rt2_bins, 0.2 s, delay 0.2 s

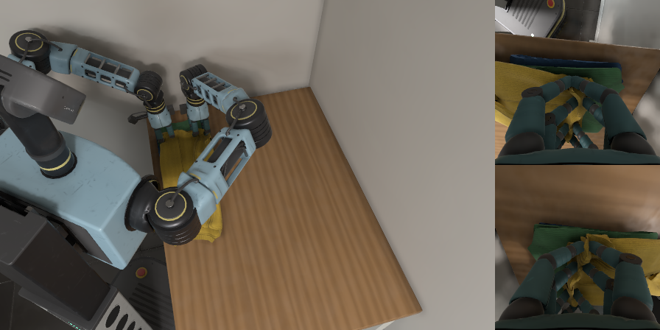R 503 -30 63, -3 4 -100, -74 -67 0, 1, tips 19 4 128, 19 21 129, -19 14 131, -19 -5 131. L 436 55 62, 4 -4 -100, 74 67 0, 0, tips 19 -3 127, 19 -12 129, -19 -4 131, -19 14 129. Base. Camera -193 -502 1033, 53 22 -82, 40 -92 1

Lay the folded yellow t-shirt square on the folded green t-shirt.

0 130 130 128 128 128 128 157 128 120 128 128 135 129 128 136 129 128 119 128 130 129 128 128 128 127 172 128 132 128 128 123 129 128 119 128 128 135 130 128 128 128
